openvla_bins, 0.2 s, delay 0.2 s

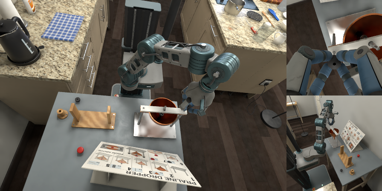R 203 48 673, -14 50 85, -49 -78 38, 20, tips 0 -19 156, 19 0 156, 0 20 157, -20 0 156. Base. Camera 846, 14 -51 -85

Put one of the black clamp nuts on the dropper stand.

127 133 136 128 128 128 8 128 128 128 128 128 128 128 128 128 128 128 128 128 128 128
